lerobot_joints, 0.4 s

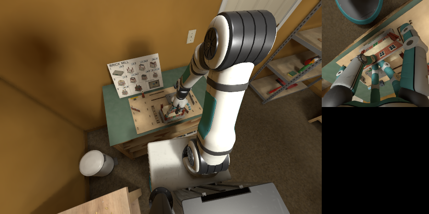R joints 3 20 136 7 24 -21, 417 -3 170, 0 5 -100, 98 21 1, 2, tips 0 -8 147, 89 -29 145, 7 7 147, -6 7 147, -89 -29 145. Torso joints 830. Base. Camera 9 176 920, 50 -8 -86, -16 -99 0
{"j1.pos": 2.5, "j2.pos": 20.0, "j3.pos": 136.1, "j4.pos": 6.8, "j5.pos": 24.4, "j6.pos": -20.7, "grip.pos": 1, "thumb_x.pos": 0.0, "thumb_y.pos": -8.1, "thumb_z.pos": 146.5, "index_x.pos": 88.6, "index_y.pos": -28.6, "index_z.pos": 145.0, "middle_x.pos": 6.7, "middle_y.pos": 7.3, "middle_z.pos": 146.8, "ring_x.pos": -5.8, "ring_y.pos": 7.4, "ring_z.pos": 147.3, "little_x.pos": -89.0, "little_y.pos": -29.1, "little_z.pos": 145.3, "t1.pos": 829.6, "forward.pos": 0.0, "left.pos": 0.0, "turn_left.pos": 0.0}

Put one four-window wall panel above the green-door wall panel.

{"j1.pos": 2.5, "j2.pos": 21.6, "j3.pos": 135.9, "j4.pos": 7.2, "j5.pos": 23.0, "j6.pos": -21.1, "grip.pos": 0, "thumb_x.pos": 0.0, "thumb_y.pos": -1.6, "thumb_z.pos": 142.6, "index_x.pos": 88.8, "index_y.pos": -28.5, "index_z.pos": 145.0, "middle_x.pos": 0.1, "middle_y.pos": -1.3, "middle_z.pos": 140.8, "ring_x.pos": 0.7, "ring_y.pos": 0.5, "ring_z.pos": 141.7, "little_x.pos": -88.8, "little_y.pos": -29.2, "little_z.pos": 145.4, "t1.pos": 829.6, "forward.pos": 0.0, "left.pos": 0.1, "turn_left.pos": 0.0}
